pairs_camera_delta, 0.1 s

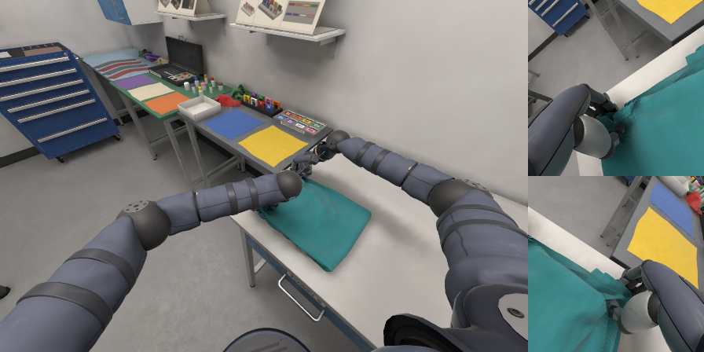R 146 9 772, 0 79 62, -73 -42 54, 8, tips 17 45 118, 21 66 124, 4 70 123, -13 73 122, -28 75 109. L 16 110 669, 13 71 69, 72 41 -56, 10, tips 18 -44 118, 21 -66 124, 4 -71 123, -13 -74 122, -27 -77 110. Base. Head -14 45. Camera 1392, 0 -71 -71

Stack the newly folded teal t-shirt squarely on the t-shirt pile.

R: position x=+2 y=+1 z=-1 rotation rx=-0.3 ry=+0.1 rz=-0.1 grip=+10 thumb thumb_x=-2 thumb_y=-14 thumb_z=+4 index index_x=+0 index_y=+1 index_z=+0 middle middle_x=+0 middle_y=+1 middle_z=+1 ring ring_x=+0 ring_y=-2 ring_z=+0 little little_x=+0 little_y=-1 little_z=+0 | L: position x=+2 y=+1 z=-1 rotation rx=-0.5 ry=+0.0 rz=+0.0 grip=+32 thumb thumb_x=-2 thumb_y=+26 thumb_z=+7 index index_x=+1 index_y=-9 index_z=+2 middle middle_x=+0 middle_y=-4 middle_z=+1 ring ring_x=+0 ring_y=-2 ring_z=+0 little little_x=+0 little_y=-1 little_z=+0 | base forward=+0 left=+0 turn_left=+0.0 | head pan=+0.1 tilt=+0.1
